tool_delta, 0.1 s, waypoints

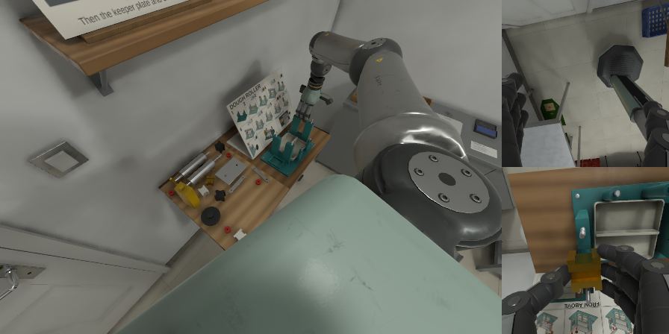R 265 588 697, 0 100 0, -63 0 -78, 28, tips 0 -23 145, 23 21 147, 0 22 147, -23 21 146. L -520 188 -151, 1 100 1, 81 -2 59, 126, tips 0 76 145, 23 -74 147, 0 -74 147, -23 -74 147. Base. Head -36 56. Camera 765, 0 83 55, 100 0 0

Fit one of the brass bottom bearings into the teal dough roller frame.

R499500500500501500486t500516494i500492498m500491498r500493498 L501499500499501500500 B500500500 E501500
